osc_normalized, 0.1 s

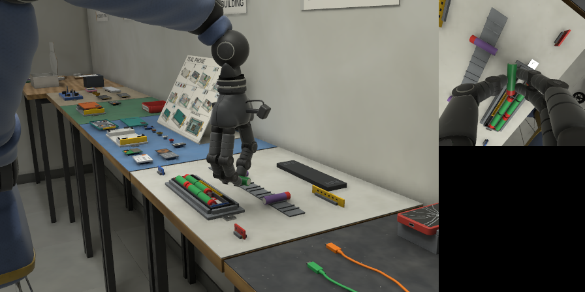R 531 -521 79, 2 -1 -100, -94 -34 -1, 13, tips 0 -19 176, 15 16 178, -15 16 178. Base. Camera -19 -1338 402, 51 82 -25, 84 -54 -3

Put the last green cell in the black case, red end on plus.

[-0.060, 0.063, -0.020, 0.004, -0.003, -0.207, 1.00, 0.000, 0.000, 0.000, 0.000, 0.000, 0.000, 0.000, 0.000, 0.000, 0.000, 0.000, 0.000]
